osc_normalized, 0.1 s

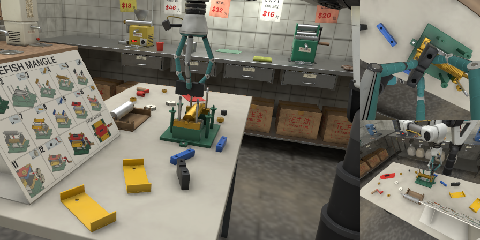R 358 -353 192, 0 0 -100, -50 -87 0, 31, tips 0 -9 200, 23 15 199, -23 15 199. Base. Camera 628 553 413, -25 -91 -34, -97 24 6

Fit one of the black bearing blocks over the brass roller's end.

[0.000, -0.004, -0.022, 0.000, 0.000, 0.000, 0.82, 0.000, 0.000, 0.000, 0.000, 0.000, 0.000, 0.000, 0.000, 0.000, 0.000, 0.000, 0.000]
